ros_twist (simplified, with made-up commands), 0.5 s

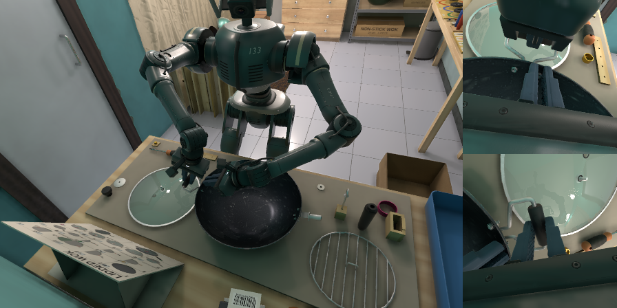R 528 -47 110, 1 -32 -95, 1 -95 32, 17. L 510 20 103, 1 -88 -48, -100 -2 2, 7. Base. Camera 951 367 748, -63 -35 -69, -39 91 -10

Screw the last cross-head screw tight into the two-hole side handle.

right_twist: {linear: {x: 0.000, y: 0.000, z: 0.000}, angular: {x: 0.00, y: 0.00, z: 0.00}}
right_gripper: {position: 0.000}
left_twist: {linear: {x: -0.010, y: 0.001, z: -0.004}, angular: {x: 0.01, y: -1.30, z: -0.72}}
left_gripper: {position: 0.007}
cmd_vel: {linear: {x: 0.000, y: 0.000}, angular: {z: 0.000}}
